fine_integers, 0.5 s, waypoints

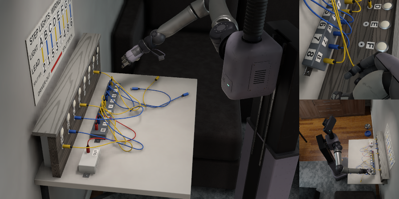R 369 -538 120, 33 -52 -78, 86 51 2, 16, tips 13 19 104, 13 59 105, 6 37 62, -8 34 55. Base. Camera 782 1289 1213, -23 -79 -57, -96 27 2
36866,-53774,12048,12488,21885,-4088,1597,1311,1922,10420,1278,5901,10527,554,3656,6176,-831,3395,5533,0,0,0

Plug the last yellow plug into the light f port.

29025,-54786,9959,21011,15711,-6873,1632,1303,1924,10421,1273,5847,10527,549,3610,6237,-833,3395,5545,21,-11,2
